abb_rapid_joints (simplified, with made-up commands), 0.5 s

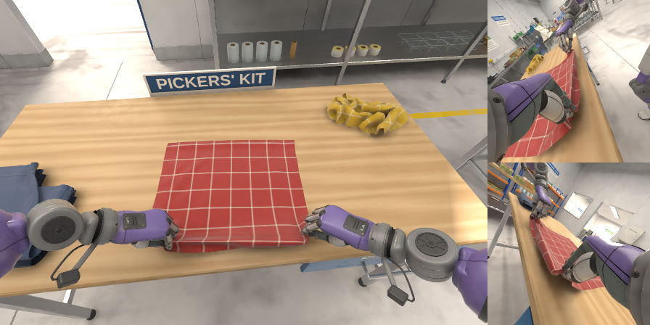R joints -7 65 -23 117 124 -10 -87, 315 -182 852, 28 34 -90, 57 70 44, 0, tips 15 45 124, 22 56 127, 5 44 122, -12 47 122. L joints 62 70 -87 117 88 -26 -44, 316 156 851, 3 -11 -99, -25 96 -11, 0, tips 12 -43 123, 22 -50 125, 3 -52 127, -12 -47 122. Torso joints 497. Base. Head -5 52. Camera 123 -6 1383, 61 -5 -79, -9 -100 0
T_ROB_R: MoveAbsJ [-6.5,65.0,-23.3,117.3,124.1,-10.5,-87.0], v10, fine, tool0;
T_ROB_R: g_MoveTo 0.0;
T_ROB_R: Set_thumb [15.4,44.7,123.8];
T_ROB_R: Set_index [22.4,56.2,126.6];
T_ROB_R: Set_middle [5.4,44.4,121.7];
T_ROB_R: Set_ring [-12.3,46.8,121.9];
T_ROB_L: MoveAbsJ [62.5,69.6,-87.3,117.4,88.3,-25.7,-44.2], v10, fine, tool0;
T_ROB_L: g_MoveTo 0.0;
T_ROB_L: Set_thumb [11.6,-43.0,122.6];
T_ROB_L: Set_index [21.7,-50.0,125.5];
T_ROB_L: Set_middle [3.3,-51.8,127.0];
T_ROB_L: Set_ring [-12.3,-47.4,122.0];
Set_torso [496.7];
Set_base [0.0,0.0,0.0];
Set_head [-4.9,52.0];

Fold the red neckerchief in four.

T_ROB_R: MoveAbsJ [-4.8,64.6,-25.4,116.2,123.1,-10.3,-86.3], v20, fine, tool0;
T_ROB_R: Set_thumb [20.6,81.0,101.5];
T_ROB_R: Set_index [18.7,28.6,113.3];
T_ROB_R: Set_middle [4.9,40.2,118.3];
T_ROB_L: MoveAbsJ [62.7,68.1,-87.5,115.8,88.1,-27.2,-44.6], v20, fine, tool0;
T_ROB_L: Set_thumb [20.5,-76.7,103.5];
T_ROB_L: Set_index [18.6,-26.6,113.3];
T_ROB_L: Set_middle [5.3,-35.4,117.8];
T_ROB_L: Set_ring [-12.2,-48.0,121.9];
Set_head [-5.1,51.9];
